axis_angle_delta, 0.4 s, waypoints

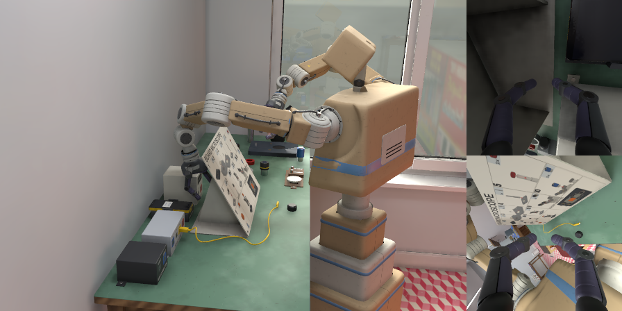R 350 93 238, -18 76 -62, -29 -64 -71, 24, tips 0 -21 146, 0 19 147. L 414 366 53, -16 -23 -96, 82 51 -26, 25, tips 0 21 146, 0 -21 146. Base. Camera -738 1593 785, 60 -73 -33, -77 -64 1

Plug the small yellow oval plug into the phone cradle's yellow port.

right position: 0.0 0.0 0.0; rotation: -0.24 0.25 -0.94 0.9; gripper: 2.4; index: 0.0 0.0 -0.1
left position: 0.0 0.1 -2.5; gripper: 2.6; thumb: 0.0 -0.1 -0.1; index: 0.0 -0.1 0.0
base: 0.0 0.0 -0.1
